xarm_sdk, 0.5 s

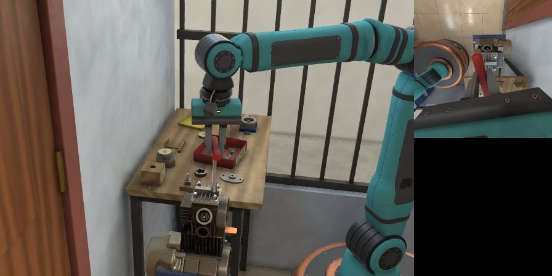R 566 173 233, -1 0 -100, 100 6 -1, 18. Base. Camera 590 1138 712, 0 -91 -42, -100 -1 3
arm.set_servo_cartesian([565.9, 173.0, 232.7, -179.6, -0.1, 93.5])
arm.set_gripper_position(136)
base.move(0.0, 0.0, 0.0)

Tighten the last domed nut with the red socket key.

arm.set_servo_cartesian([584.7, 149.8, 234.0, -179.7, -0.2, 160.8])
arm.set_gripper_position(1)
base.move(0.1, 0.1, 0.0)
